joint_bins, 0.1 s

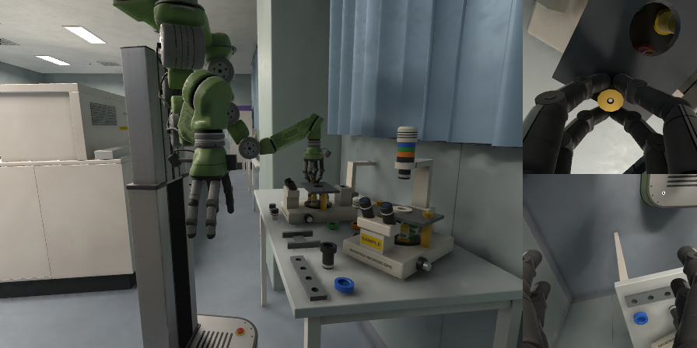R joints 59 -50 83 78 124 142 -24, 232 -446 1006, 0 0 -100, 0 100 0, 126, tips 18 -74 147, 18 74 147, -18 74 147, -18 -74 147. L joints 11 8 11 97 113 156 147, 476 276 951, 0 0 -100, -71 -71 0, 2, tips 19 10 147, 18 -7 148, -18 -7 147, -18 7 148. Torso joints 831. Base. Camera 410 -980 1195, -14 98 -17, 99 14 -2

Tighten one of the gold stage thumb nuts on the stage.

128 128 128 128 128 128 128 255 128 128 128 128 128 128 128 128 128 128 128 128 128 125 135 124 130 126 87 1 128 123 126 128 134 124 128 135 124 128 121 124 128 128 128 128
